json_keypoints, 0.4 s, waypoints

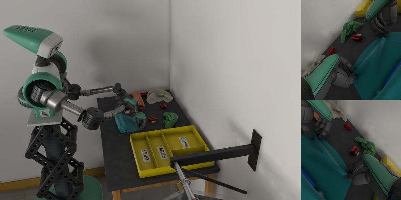R 542 -20 15, 0 1 -100, 93 38 1, 0, tips 15 39 125, 20 51 126, 3 49 125, -12 47 121, -28 49 109. L 524 162 15, 0 0 -100, -97 25 0, 9, tips 15 -33 124, 21 -58 125, 4 -56 125, -13 -55 122, -27 -58 109. Base. Camera 329 -1633 1069, 16 87 -47, 98 -19 -3
{"right": {"points": [541.9, -21.8, 135.4, 533.2, -24.1, 15.3, 551.8, -16.6, 15.5], "thumb": [14.6, 38.9, 124.9], "index": [20.2, 51.3, 125.9], "middle": [3.1, 49.4, 125.4], "ring": [-12.2, 47.3, 121.1], "little": [-27.9, 49.4, 109.3]}, "left": {"points": [523.6, 162.1, 135.2, 509.6, 165.3, 15.2, 537.8, 158.2, 15.2], "thumb": [14.8, -32.7, 124.5], "index": [20.7, -57.6, 125.3], "middle": [4.2, -56.1, 125.0], "ring": [-12.5, -54.8, 121.7], "little": [-27.2, -58.2, 109.0]}, "base": [0.0, 0.0, 0.000]}

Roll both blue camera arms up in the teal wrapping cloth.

{"right": {"points": [542.3, -23.0, 131.1, 533.0, -25.6, 11.1, 551.5, -18.1, 11.1], "thumb": [17.5, 59.8, 116.9], "index": [19.5, 38.1, 120.7], "middle": [4.1, 43.6, 122.5], "ring": [-12.1, 47.2, 121.2], "little": [-27.9, 49.3, 109.3]}, "left": {"points": [525.4, 161.2, 130.9, 515.2, 163.5, 10.9, 535.1, 158.4, 10.9], "thumb": [14.8, -39.9, 124.5], "index": [20.7, -49.6, 125.5], "middle": [4.2, -48.9, 125.2], "ring": [-12.6, -46.6, 121.8], "little": [-27.2, -50.8, 109.0]}, "base": [0.1, 0.0, 0.000]}
